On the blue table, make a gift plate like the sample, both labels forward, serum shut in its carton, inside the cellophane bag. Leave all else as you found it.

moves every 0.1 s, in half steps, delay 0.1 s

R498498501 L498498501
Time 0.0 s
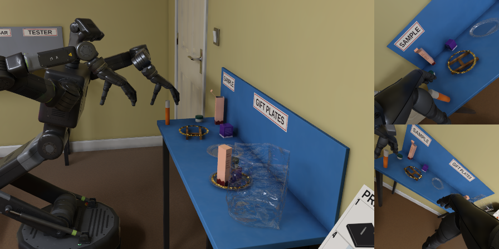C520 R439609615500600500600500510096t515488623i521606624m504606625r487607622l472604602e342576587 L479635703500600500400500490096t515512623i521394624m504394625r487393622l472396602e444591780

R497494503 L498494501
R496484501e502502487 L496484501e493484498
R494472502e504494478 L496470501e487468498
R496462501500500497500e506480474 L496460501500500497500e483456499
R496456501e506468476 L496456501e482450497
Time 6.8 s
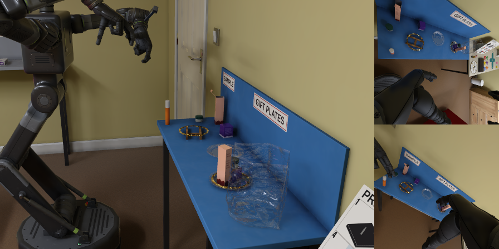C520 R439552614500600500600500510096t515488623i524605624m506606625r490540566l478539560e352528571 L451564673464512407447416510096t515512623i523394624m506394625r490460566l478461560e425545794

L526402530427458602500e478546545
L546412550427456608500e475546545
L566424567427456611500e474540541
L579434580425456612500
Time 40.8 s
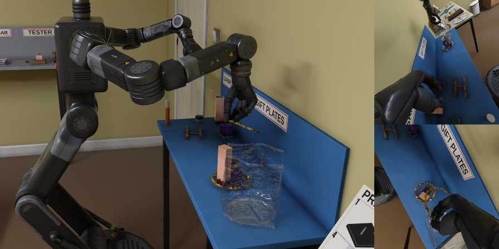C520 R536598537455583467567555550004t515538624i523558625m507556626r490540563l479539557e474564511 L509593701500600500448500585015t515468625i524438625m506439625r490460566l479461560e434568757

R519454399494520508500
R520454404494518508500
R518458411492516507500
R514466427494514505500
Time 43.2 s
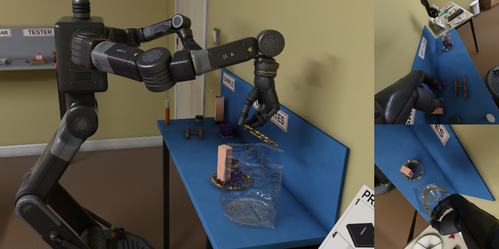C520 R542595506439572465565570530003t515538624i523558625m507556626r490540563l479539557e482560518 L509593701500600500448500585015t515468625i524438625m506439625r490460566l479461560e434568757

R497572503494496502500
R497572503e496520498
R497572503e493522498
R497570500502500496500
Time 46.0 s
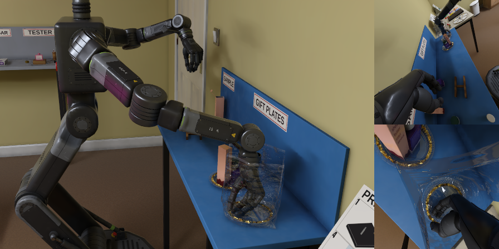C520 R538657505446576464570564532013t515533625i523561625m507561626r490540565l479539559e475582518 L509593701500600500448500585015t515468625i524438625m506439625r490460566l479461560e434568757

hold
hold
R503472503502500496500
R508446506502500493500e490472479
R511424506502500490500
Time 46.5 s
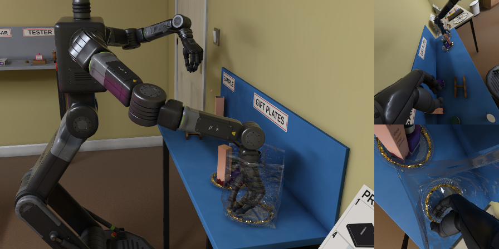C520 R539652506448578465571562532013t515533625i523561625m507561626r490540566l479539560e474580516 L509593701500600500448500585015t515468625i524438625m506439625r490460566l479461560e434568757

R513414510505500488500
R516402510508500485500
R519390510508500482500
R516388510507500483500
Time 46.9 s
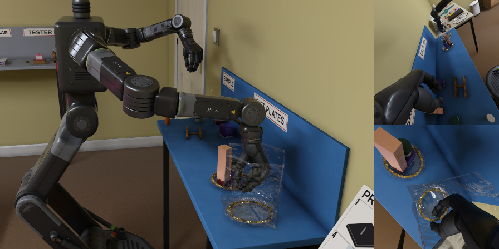C520 R543636507455583468576555535013t515533625i523561625m507561626r490540566l479539560e471574512 L509593701500600500448500585015t515468625i524438625m506439625r490460566l479461560e434568757

R516384510507502483500
R512386508508500485500
R511390506507500486500
R508402506505500488500
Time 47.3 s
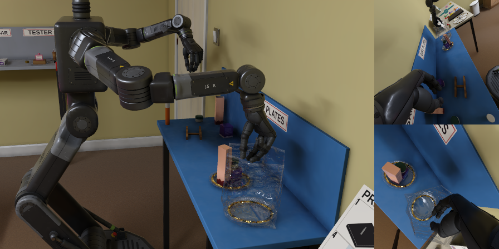C520 R546613509465590472582543537013t515533625i523561625m507561626r490540566l479539560e468567508 L509593701500600500448500585015t515468625i524438625m506439625r490460566l479461560e434568757

R507420505505500490500
R501454502503500495500
R500480503
hold
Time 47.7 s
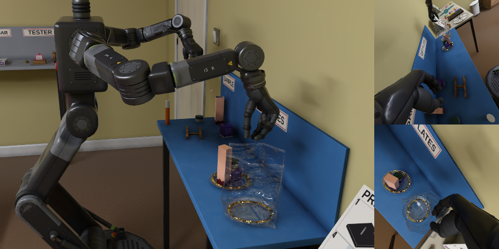C520 R548600510471592475584537538013t515533625i523561625m507561626r490540566l479539560e468563507 L509593701500600500448500585015t515468625i524438625m506439625r490460566l479461560e434568757

R498498501
hold
hold
R500498506501516502500
R501498507501530504500e510494505
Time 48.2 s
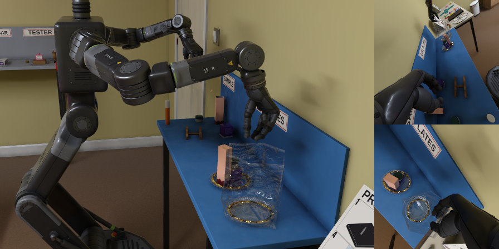C520 R548600510470592475584538538013t515533625i523561625m507561626r490540566l479539560e468563507 L509593701500600500448500585015t515468625i524438625m506439625r490460566l479461560e434568757

R502496509501536507500
R504494507501538507500
R504496510502540506500
R502498509502538506500
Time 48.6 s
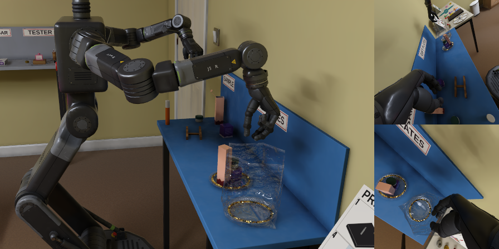C520 R549600512460591486590541515013t515533625i523561625m507561626r490540566l479539560e472563509 L509593701500600500448500585015t515468625i524438625m506439625r490460566l479461560e434568757

R501496507501538504500
R501496507504538505500
R501496507504538505500
R501496507504538505500
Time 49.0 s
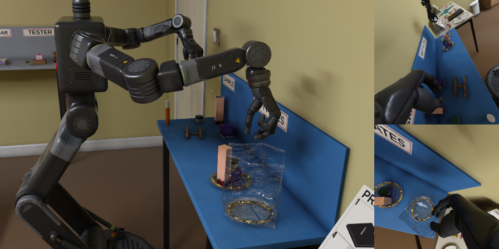C520 R549600513456590498589544493013t515533625i523561625m507561626r490540566l479539560e474563511 L509593701500600500448500585015t515468625i524438625m506439625r490460566l479461560e434568757

R501496507504538505500
R501496507504540505500
R501496507504540505500
R499496508504538505500
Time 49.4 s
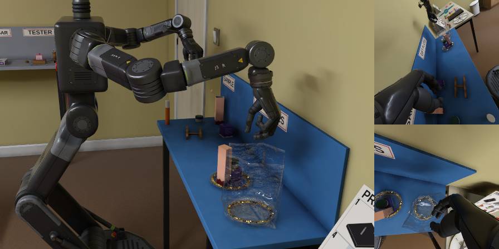C520 R550600515454587516581548467013t515533625i523561625m507561626r490540566l479539560e476563513 L509593701500600500448500585015t515468625i524438625m506439625r490460566l479461560e434568757

R498496507505538503500
R498498507505538503500
R498502507504538502500
R499510508504536502500
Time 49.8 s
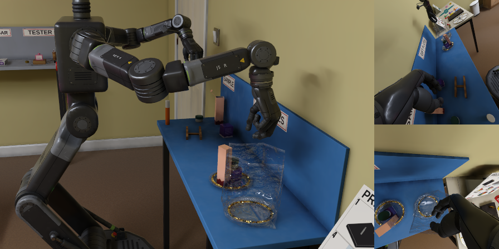C520 R551600517457586529570552451013t515533625i523561625m507561626r490540566l479539560e477563514 L509593701500600500448500585015t515468625i524438625m506439625r490460566l479461560e434568757

R498534507504530502500
R498560507504522502500e490516495
R498580504503512500500
R498586501
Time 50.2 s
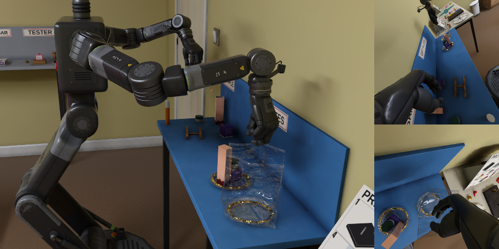C520 R551607519464584540557554438013t515533625i523561625m507561626r490540566l479539560e476566513 L509593701500600500448500585015t515468625i524438625m506439625r490460566l479461560e434568757

R498586504
R498584504
R498580504
R498578504
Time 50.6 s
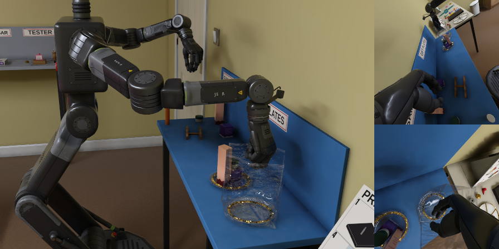C520 R551626519465584542556555438013t515533625i523561625m507561626r490540566l479539560e475572514 L509593701500600500448500585015t515468625i524438625m506439625r490460566l479461560e434568757

R498574501
R497572500
R497564500
R497558500
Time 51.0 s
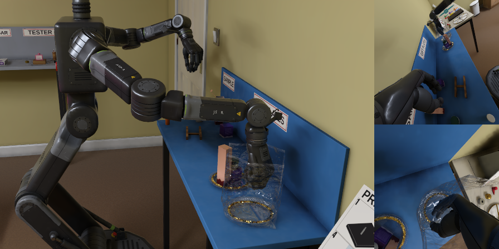C520 R551642519465584542556555438013t515533625i523561625m507561626r490540566l479539560e476578517 L509593701500600500448500585015t515468625i524438625m506439625r490460566l479461560e434568757

R497554500
R497550500
R500538503
R500524506
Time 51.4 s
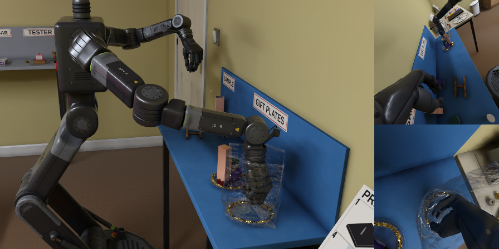C520 R551654519465584542556555438013t515533625i523561625m507561626r490540566l479539560e477583520 L509593701500600500448500585015t515468625i524438625m506439625r490460566l479461560e434568757

R502510511
R503502516
R504498520
R504496520
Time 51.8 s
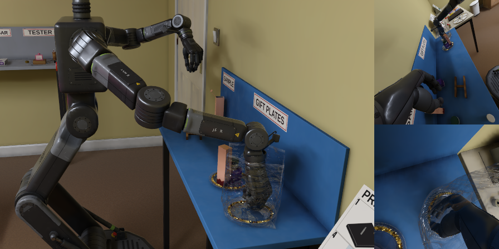C520 R552658521465584542556555438013t515533625i523561625m507561626r490540566l479539560e478585523 L509593701500600500448500585015t515468625i524438625m506439625r490460566l479461560e434568757

R503496516m499499500
R503494513
hold
hold
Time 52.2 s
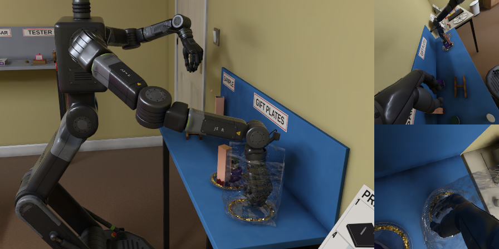C520 R553658524465584542556555438013t515533625i523561625m506561626r490540566l479539560e479585524 L509593701500600500448500585015t515468625i524438625m506439625r490460566l479461560e434568757

R493490492
R491480484
R491456481
R493436485e489468472
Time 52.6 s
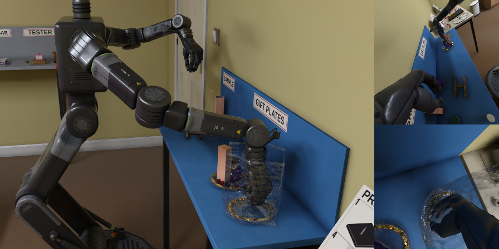C520 R552656523465584542556554437013t515533625i523561625m506560625r490540566l479539560e478585522 L509593701500600500448500585015t515468625i524438625m506439625r490460566l479461560e434568757

R494422487
R494416490
R495408494
R496398495
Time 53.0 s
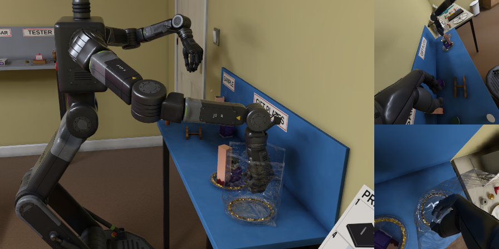C520 R551640520465584542556554437013t515533625i523561625m506560625r490540566l479539560e475576515 L509593701500600500448500585015t515468625i524438625m506439625r490460566l479461560e434568757

R497392497
R496394498
R497394500
R497396500
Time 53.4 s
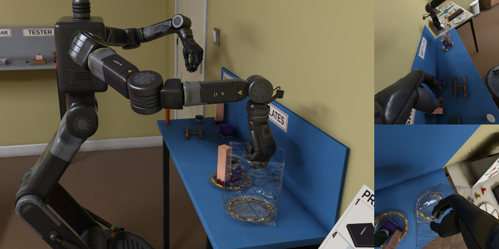C520 R551621519465584542556554437013t515533625i523561625m506560625r490540566l479539560e475571513 L509593701500600500448500585015t515468625i524438625m506439625r490460566l479461560e434568757

R497406500
R497420500
R497450500
hold
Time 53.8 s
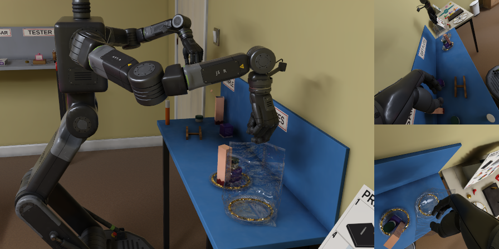C520 R551600518465584542556554437013t515533625i523561625m506560625r490540566l479539560e477564514 L509593701500600500448500585015t515468625i524438625m506439625r490460566l479461560e434568757

hold
hold
hold
R496498532497488500500t500499500i500501501m500501500
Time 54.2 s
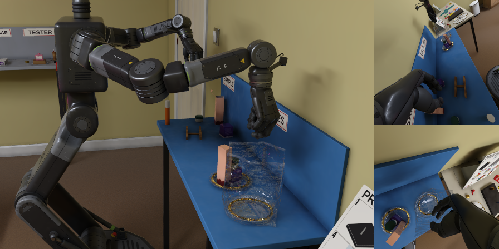C520 R551600518465584542556555438013t515533625i523561625m506560625r490540566l479539560e477564514 L509593701500600500448500585015t515468625i524438625m506439625r490460566l479461560e434568757

R498496565496474498500t500497500i500502501m500503500e507502505
R501496597494462500500i500502500e516504515
R502496609494456500500e522506523
R500498619493450498500t500498500i500502500m500502500
